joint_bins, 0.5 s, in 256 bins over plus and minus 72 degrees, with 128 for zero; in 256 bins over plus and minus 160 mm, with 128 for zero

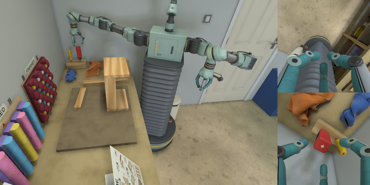R joints 78 114 -72 36 -135 121 124, -46 -841 267, -2 -1 -100, 47 -88 0, 75, tips 0 -45 146, 39 23 147, -40 23 146. L joints 94 59 -75 125 -125 131 10, 382 274 295, 0 0 -100, 98 -18 0, 18, tips 0 17 146, 15 -9 147, -15 -8 147. Torso joints 428. Base. Camera 1295 19 900, -77 -13 -63, -21 97 6

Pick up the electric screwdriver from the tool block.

135 129 123 131 128 125 132 135 128 128 128 128 128 128 128 128 128 128 128 128 128 128 128 128 32 128 128 128 128 128 128 128 128 128 128 128 128 128
